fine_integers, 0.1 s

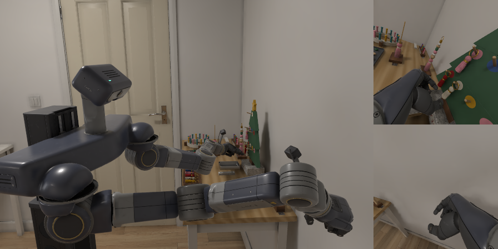R 652 -45 264, -14 55 -82, 97 25 1, 14, tips 15 26 124, 15 67 126, 7 43 75, -10 41 66, -22 39 59. L 410 878 105, 87 22 -44, 25 -97 0, 14, tips 15 -27 124, 16 -68 125, 7 -43 74, -10 -40 66, -21 -39 59. Base. Camera 495 -721 664, -24 94 -24, 97 24 -2
65196,-4472,26385,-15972,-20787,-5094,1450,1544,2599,12446,1526,6747,12563,667,4350,7458,-979,4065,6577,-2151,3937,5946,40998,87808,10514,-25357,-3145,-15899,1378,1518,-2680,12440,1563,-6772,12539,651,-4344,7422,-1019,-4004,6574,-2117,-3919,5922,0,0,0

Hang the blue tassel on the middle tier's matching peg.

65200,-4482,26374,-15971,-20786,-5098,1455,1538,2558,12448,1469,6789,12554,663,4358,7477,-980,4067,6592,-2129,3939,5950,37227,86619,10473,-26439,-3234,-14343,558,1518,-3177,12389,1563,-6375,12489,649,-4349,7331,-1023,-4001,6512,-2075,-3925,5925,2,3,0
